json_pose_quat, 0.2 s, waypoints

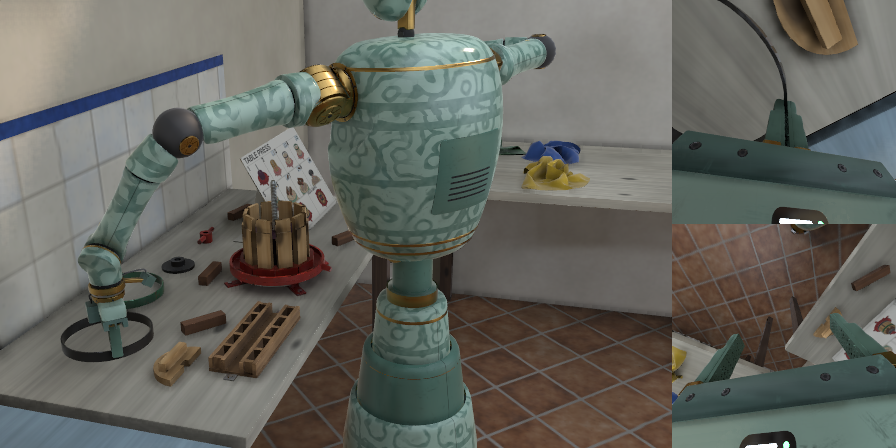R 339 -399 328, 0 0 -100, 20 98 -1, 110. L 139 695 69, -1 0 -100, -98 22 1, 2. Base. Camera -1166 1125 821, 74 -57 -35, -61 -79 -2
{"right": {"position": [0.339, -0.399, 0.328], "rotation": [0.000, -0.101, -0.995, 0.002], "gripper": 0.110}, "left": {"position": [0.139, 0.695, 0.069], "rotation": [0.006, 0.624, -0.781, -0.004], "gripper": 0.002}, "base": [0.000, 0.000, 0.000]}

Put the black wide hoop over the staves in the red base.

{"right": {"position": [0.339, -0.400, 0.328]}, "left": {"position": [0.144, 0.688, 0.138], "rotation": [0.003, 0.627, -0.779, 0.001], "gripper": 0.000}, "base": [0.000, 0.000, -0.001]}
